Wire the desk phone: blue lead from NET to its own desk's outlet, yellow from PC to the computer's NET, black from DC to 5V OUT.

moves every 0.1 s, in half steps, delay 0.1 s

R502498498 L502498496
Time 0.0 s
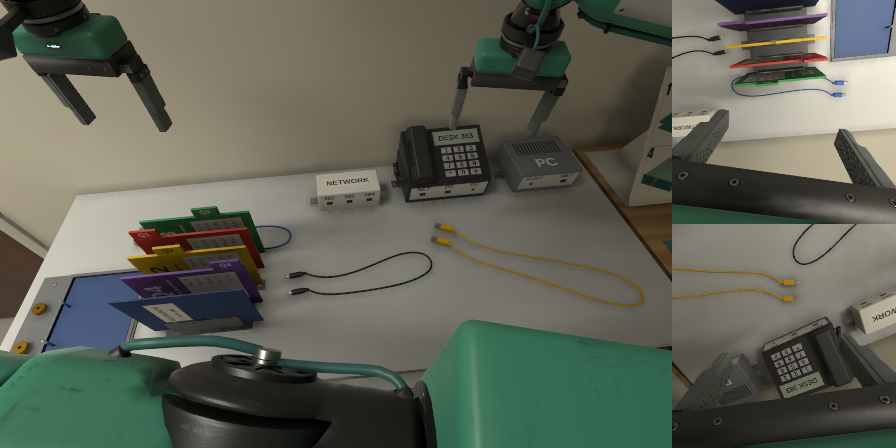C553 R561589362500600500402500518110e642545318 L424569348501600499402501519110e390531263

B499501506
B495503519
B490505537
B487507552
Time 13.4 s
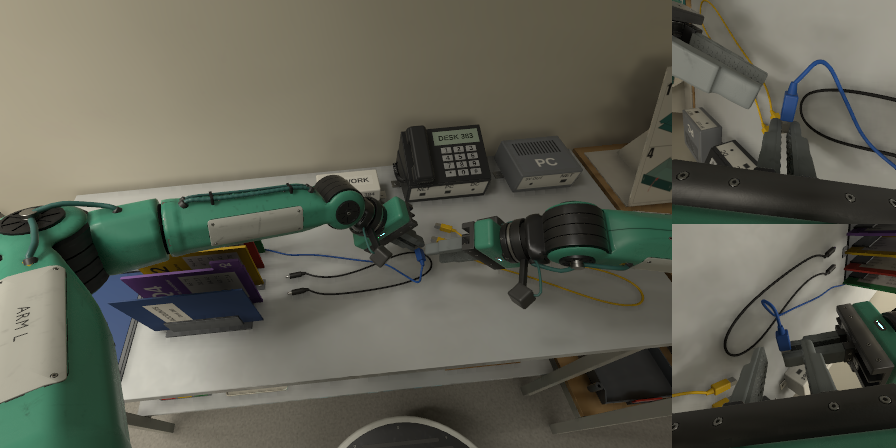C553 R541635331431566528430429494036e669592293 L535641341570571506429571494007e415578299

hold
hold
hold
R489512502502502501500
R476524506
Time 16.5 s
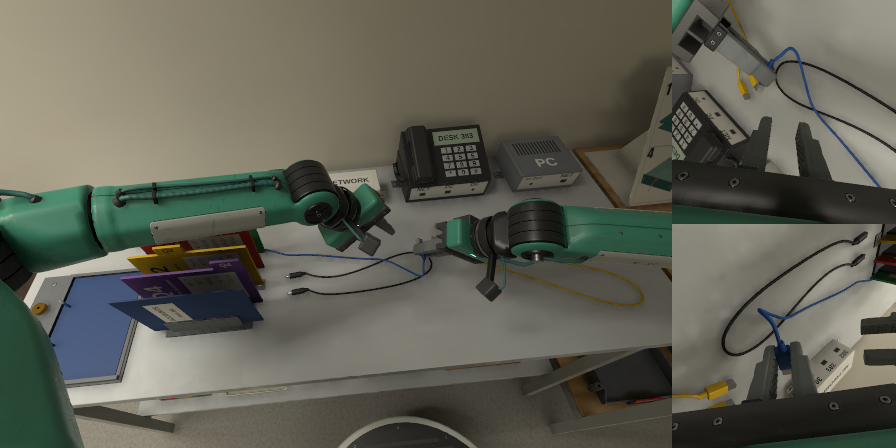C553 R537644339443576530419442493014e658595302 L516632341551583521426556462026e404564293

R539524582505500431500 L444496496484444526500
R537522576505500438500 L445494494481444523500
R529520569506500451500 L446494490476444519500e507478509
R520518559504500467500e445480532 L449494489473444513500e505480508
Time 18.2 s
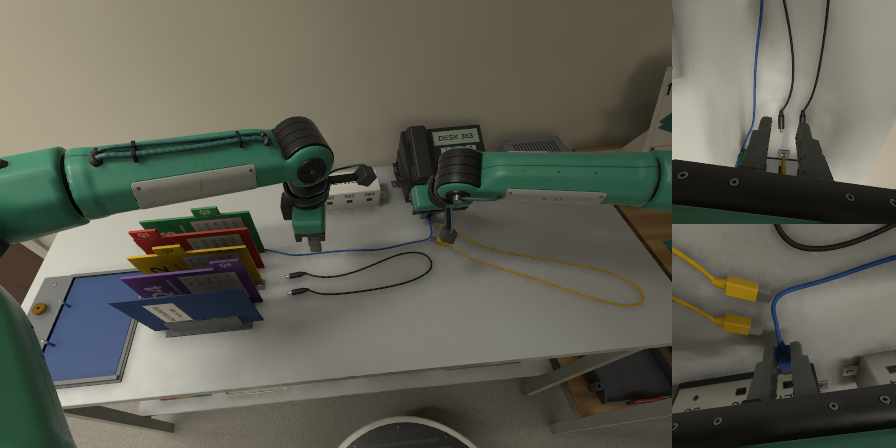C553 R547654370497594534400500491014e635584321 L486629337500600500501500400026e405555294

R504502529
R503500527
R503498520
R501498515
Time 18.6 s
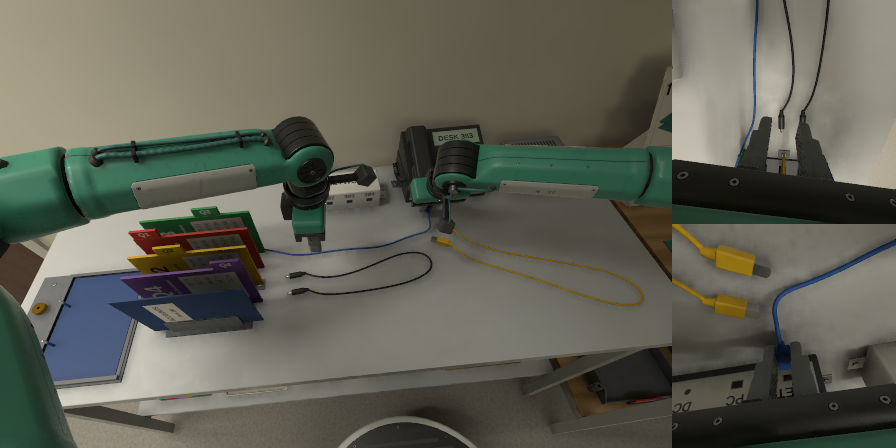C553 R548655375497594534400500491014e633584321 L486630337500600500501500400026e405555294

R499498513
R499498508
R500496504
hold
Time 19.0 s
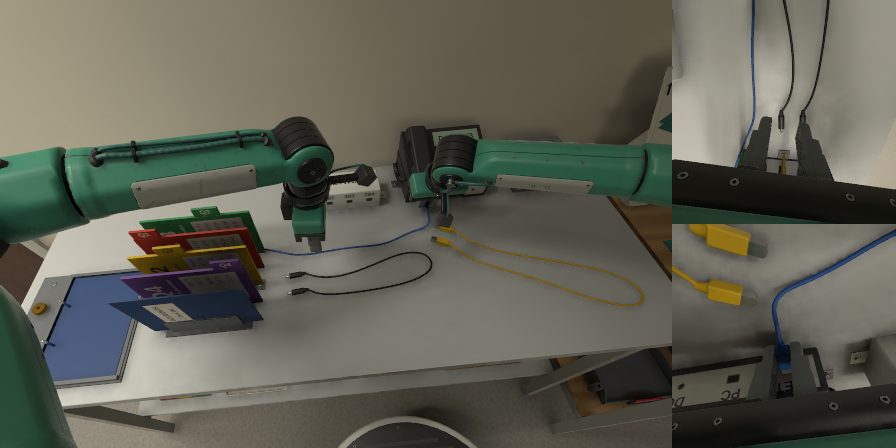C553 R548655379497594534400500491014e632584322 L486630337500600500501500400026e405555294

hold
R501496509
R500496517
R498496521504500500500
R500496523506500500500
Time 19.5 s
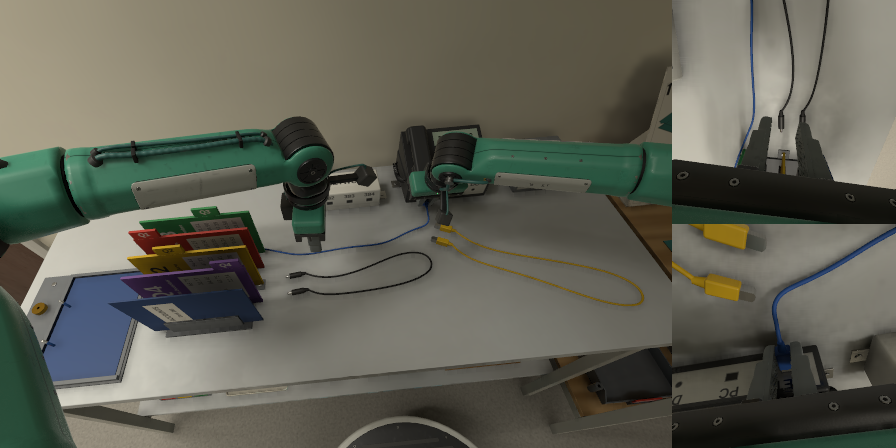C553 R547655380497594533400500491014e631584322 L486629337500600500501500400026e405555294

R499496519
R501496515
hold
hold
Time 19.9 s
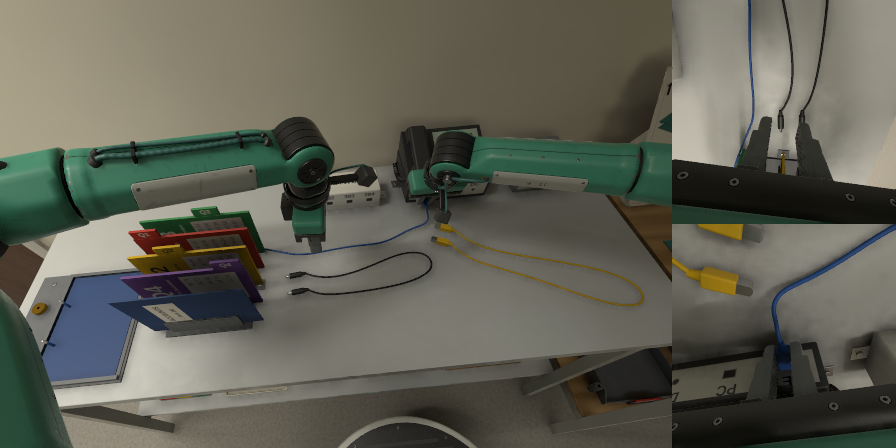C553 R547655381497594534400500491014e630584322 L486629336500600500501500400026e405555294

R502496505502500501500
R501496496
R502496494500500500500
R501496492
hold
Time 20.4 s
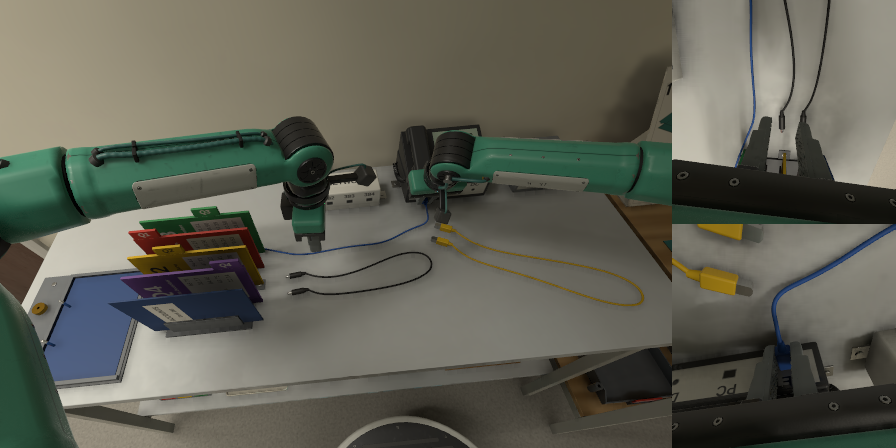C553 R547655381497594534400500491014e630584322 L486630337500600500501500400026e405555294

hold
R501496496500500500514 L501468496
R501492496 L499434497
R501466485 L482408502
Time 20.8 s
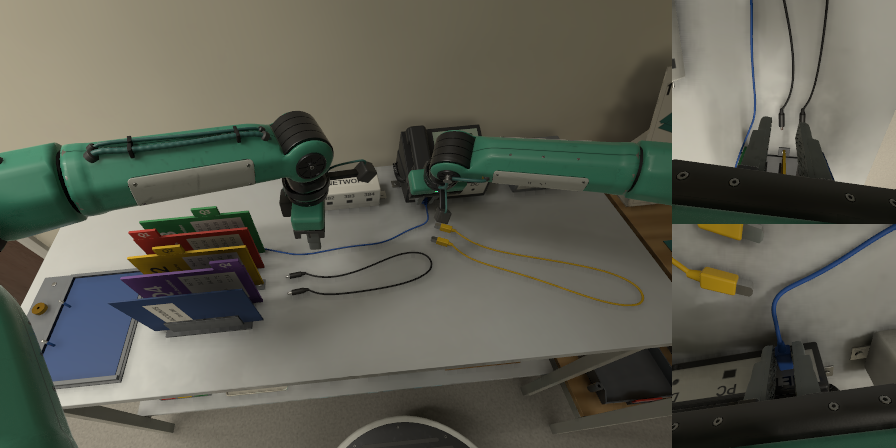C553 R547655381497594534400500491027e631584322 L486625337500600500501500400026e405554294

R499438470500500504508 L459406506
R490414443499500519500 L424434514e461472455
R479406421497500535500 L394472519e448492439
R472402410495500545500 L378492522e450502436
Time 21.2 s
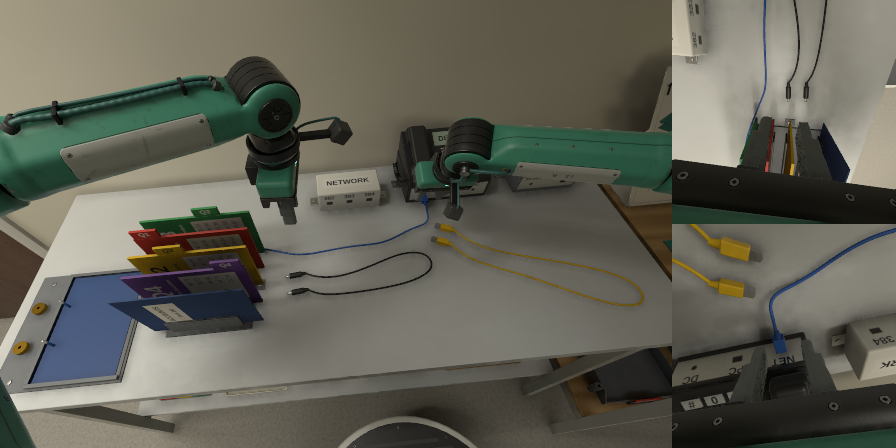C553 R546644374492594534401494491036e636580321 L477610339500600500501500400026e399547287

R468404404494500549500 L378500522e456510440
R465414395493500551500 L377500524e463510445
R465426386493500551500 L378498522e471506452
R465444379496500550500 L378498522e473506453
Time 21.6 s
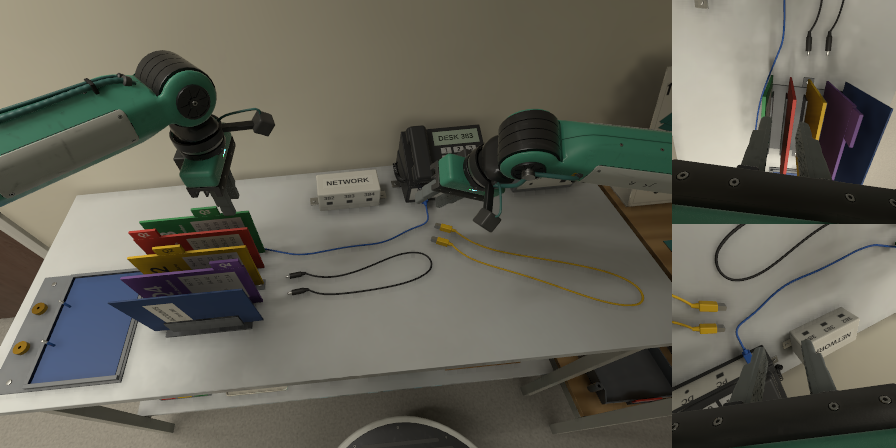C553 R540624354460586531408461492036e651579313 L450609344500600500501500400026e388548273

R466458382497500548500 L377498524e480504462
R474472406496498537500 L380498523
R482482435497498525500 L379498524
R489490466498500512500 L379498524
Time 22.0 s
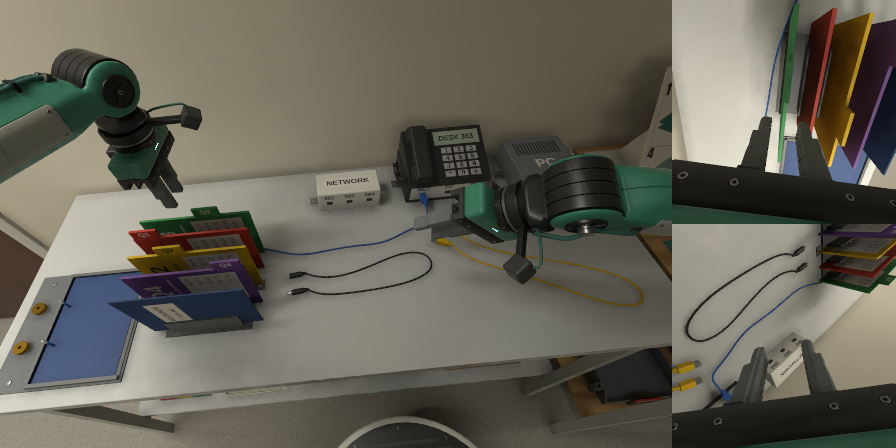C553 R533614330433569529427432493036e660586304 L420609349500600500501500400026e383549264

R497496486498500506500 L377500524
L380502523e500502500
L384508522e505498510
R503500499 L398536521
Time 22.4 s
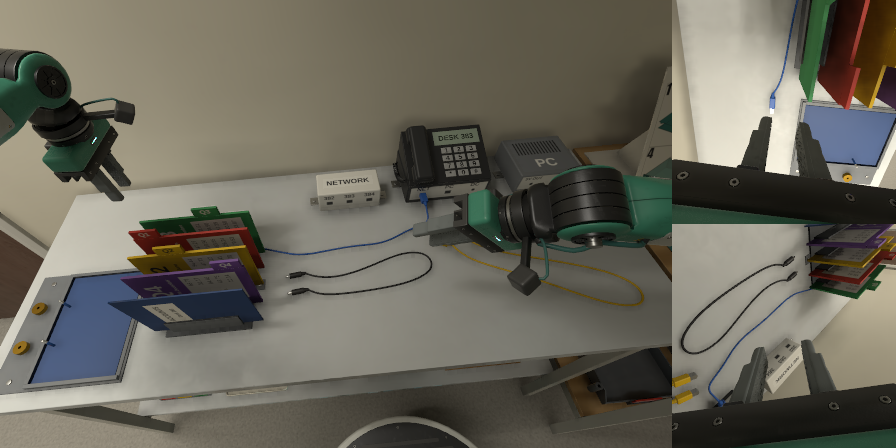C553 R531613327431566528430429494036e661588303 L393610354501600500501500400026e382551261

L414568518
L446596512
L477614504
L497620501e513540522
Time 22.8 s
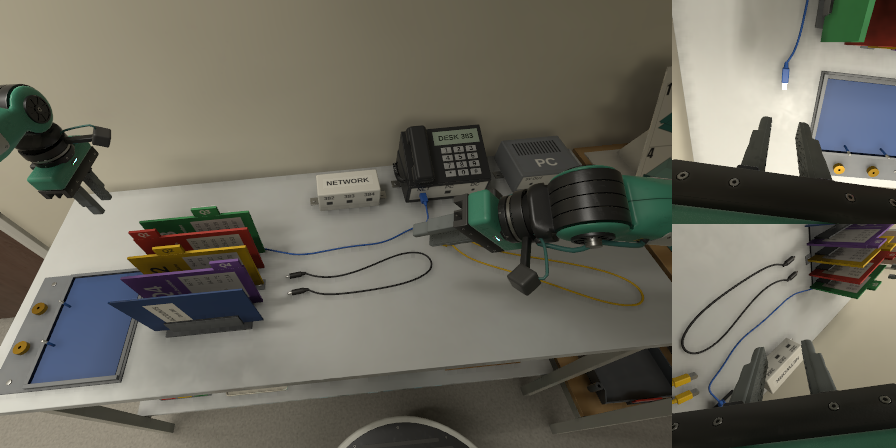C553 R531613327431566528430429494036e661588303 L377627357501600499501499400026e383555264

L504612500e515536523
L504586500
L504560500
L503528499
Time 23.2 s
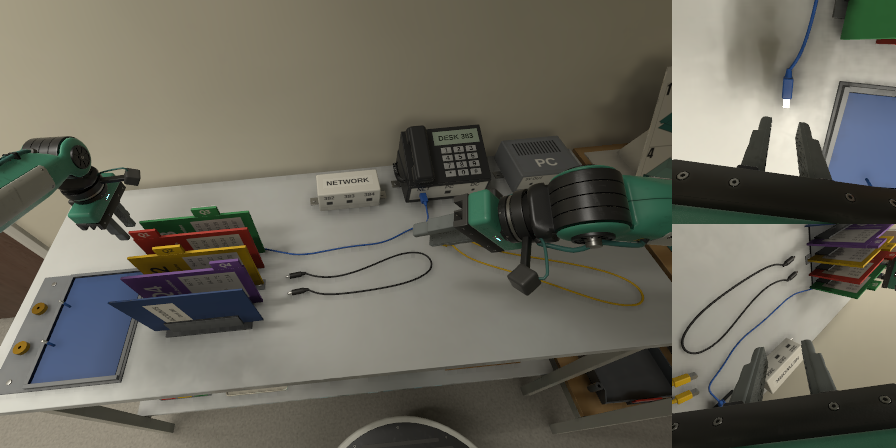C553 R532613327431566528430429494036e661588302 L377647357500600500501500400026e386563269

hold
hold
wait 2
L503496497
L505494498
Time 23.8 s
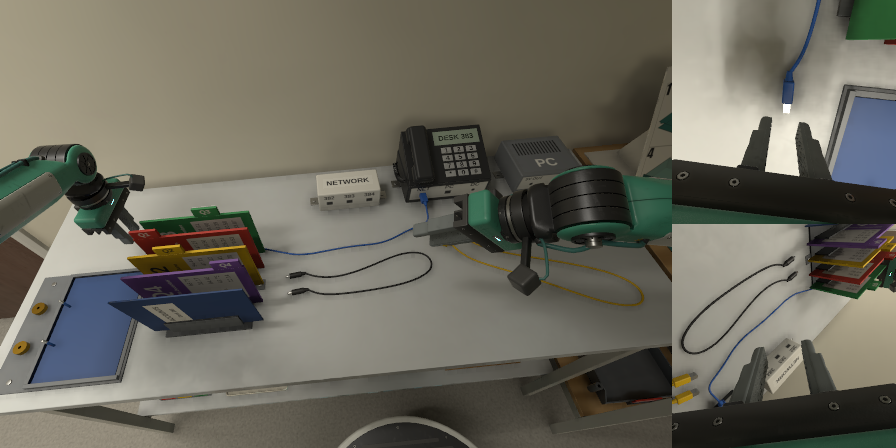C553 R532613327431566528430429494036e661588302 L377651357500600500501500400026e386565269

hold
hold
hold
L503518499500492500500
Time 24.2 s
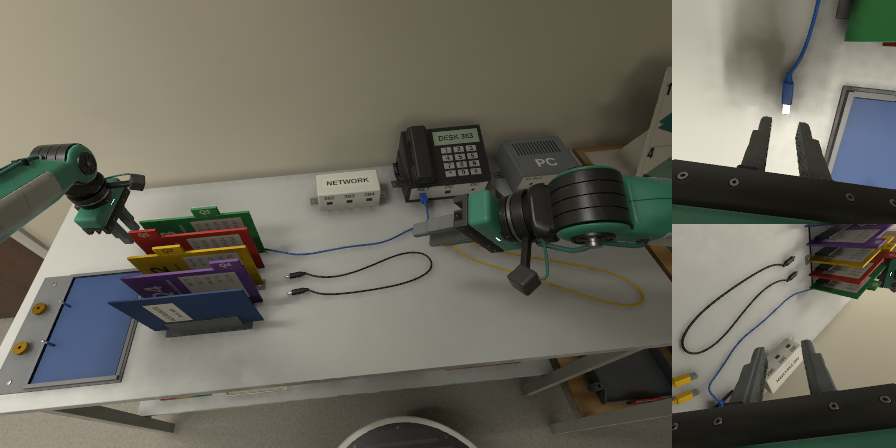C553 R532613327431566528430429494036e661588302 L378651357500600500501500400026e386565269

L505536498500484500500
L505538498500484500500
L503530499
L501522498
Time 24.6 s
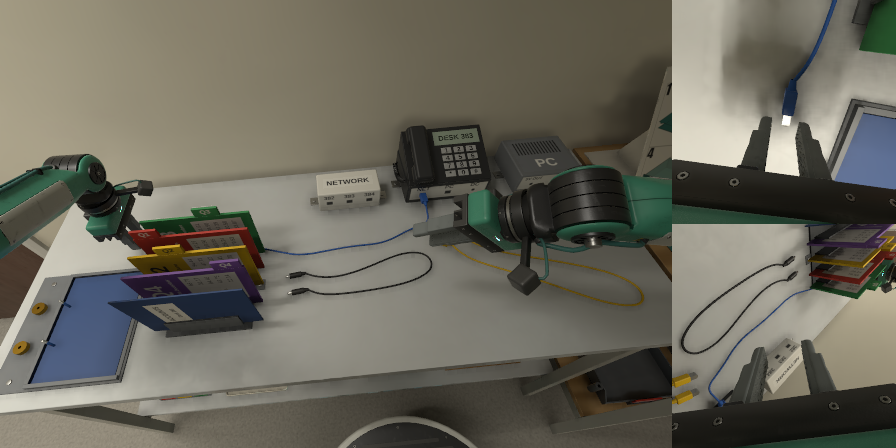C553 R532613327431566528430429494036e661588302 L378658357500600500510500400026e387567271

L503514497
hold
L503498499
L501496498502500501474
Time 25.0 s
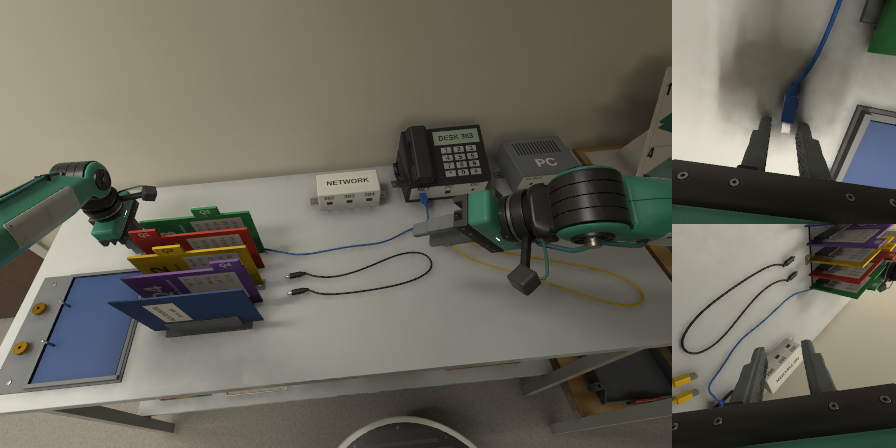C553 R532613327431566528430429494036e661588302 L378661357500600500510500401026e388569271

hold
hold
L503498499
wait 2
L505470508
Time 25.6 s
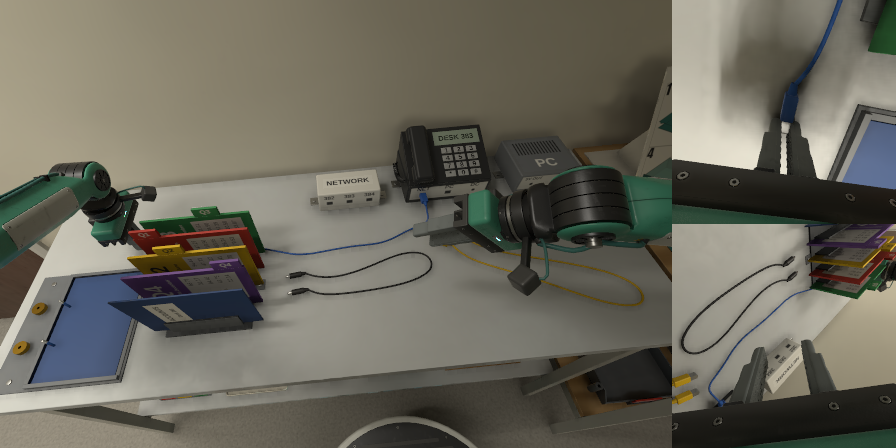C553 R532613327431566528430429494036e661588302 L378661357500600500510500401007e388569271

L512444524e507480520
L527430553e524478548
L547432574e541482567
L578448564
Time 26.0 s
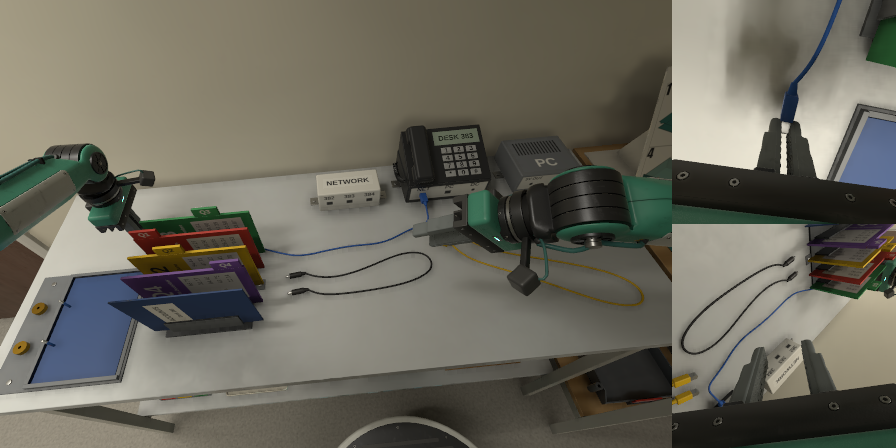C553 R531613327431566528430429494036e661589303 L381652363500600501510501401007e390566275

L604466542
L617480524
L625484516e525488531
L628488513501504498500
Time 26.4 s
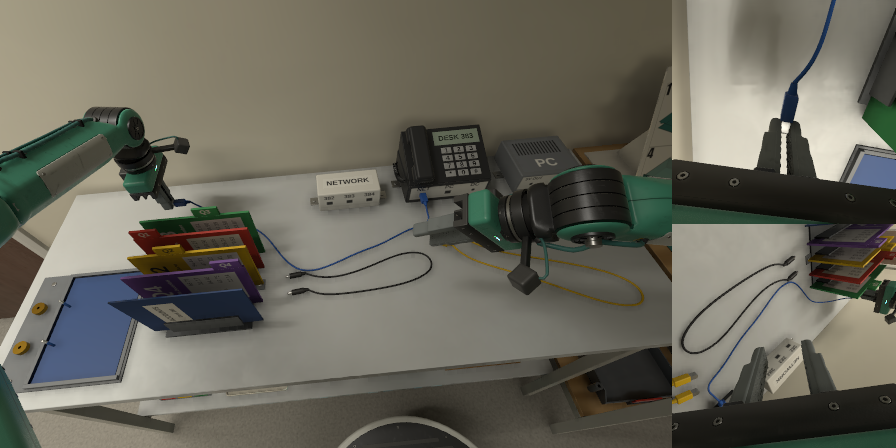C553 R532613327431566528430429494036e661588303 L401644374500600500510500401007e396563284

L629488511503508497500
L627488510507514494500
L627486510507518492500e526498527
L628484508508520490500e529496530
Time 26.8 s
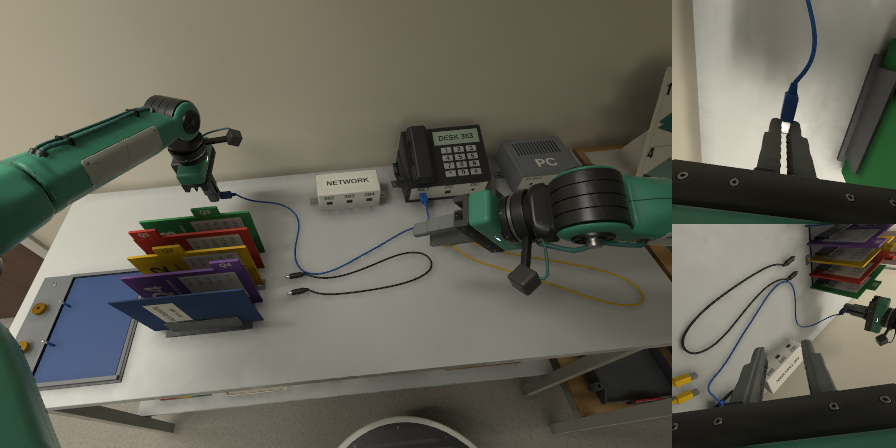C553 R532613327431566528430429494036e661588302 L428642377502600503504503400007e400562289

L629484504510522491500e528500528
L626486495510522491500e527502525
L625484486510522491500e527502525
L616484478513530488500e516506515
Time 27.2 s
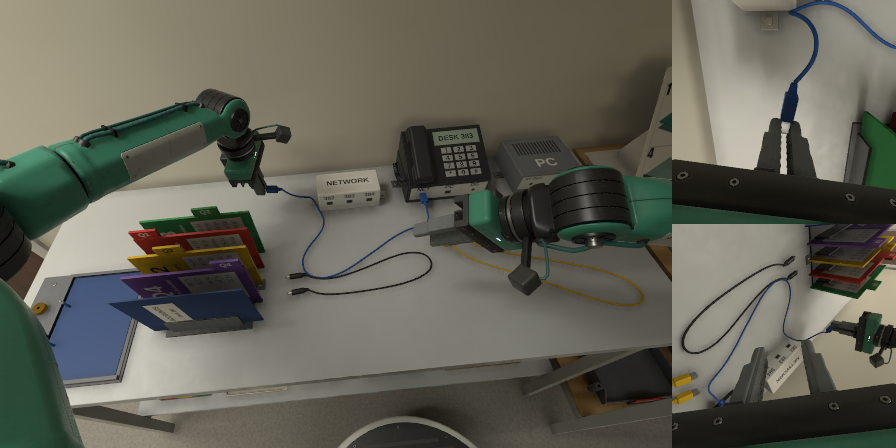C553 R532613327431566528430429494036e661588303 L452640379508599508491509401007e405561294

L607486468518540486500e502510501
L596484462522548481500
L590482455523552479500
L587484448523554479500
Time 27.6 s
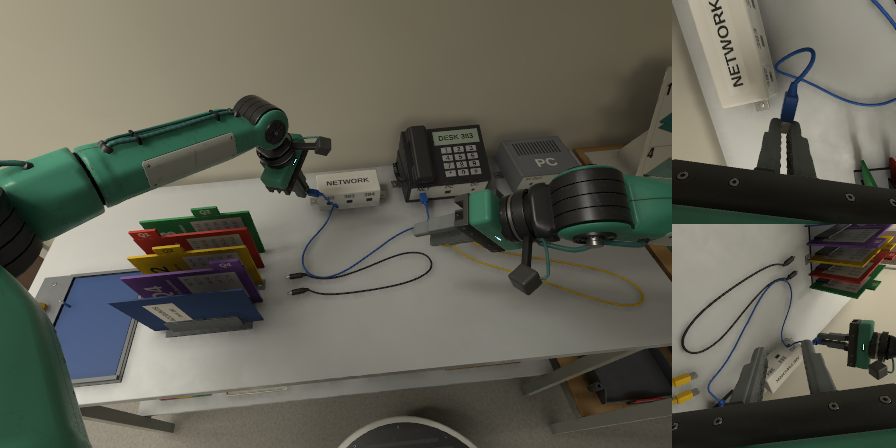C553 R532613327431566528430429494036e661588303 L479636373522596517464524410007e406562295

L587484441523556479500
L582482437523556479500e487520484
L581482435523554479500e492520488
L582482431525554480500e498524493
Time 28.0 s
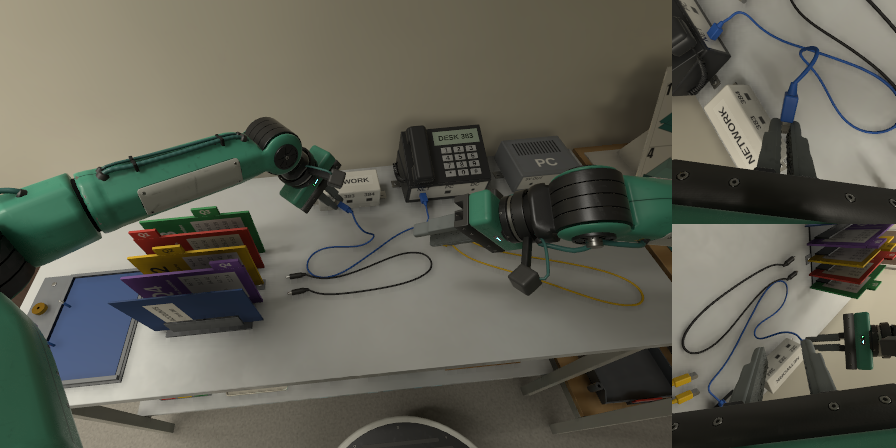C553 R532613327431566528430429494036e661588303 L495633363541589520440543433007e403567291

R498502499 L582482431523554479500
R490518509 L579482434522552481500
R482532519 L570484439522548483500
R483536517 L552488454516536487500
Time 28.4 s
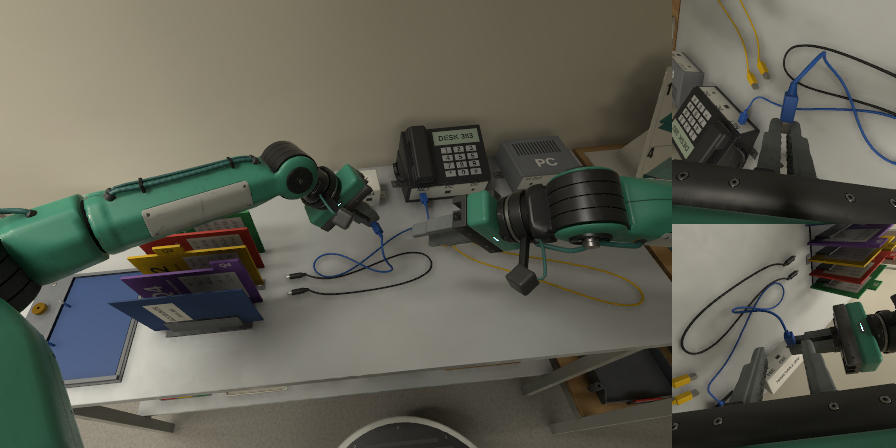C553 R531615328431566528430429494036e660589303 L515629347563577513428564474007e403572290

R487534512 L533492470510524491500
R494518504 L516494485504512495500
hold
hold
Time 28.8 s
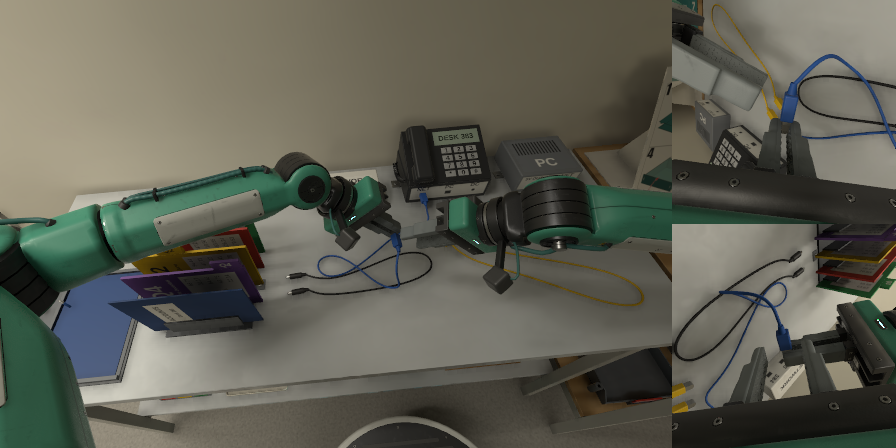C553 R528621331431566528430429494036e658593303 L522628341570571506429570494007e404576290

hold
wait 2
L499500497
L497502497
hold
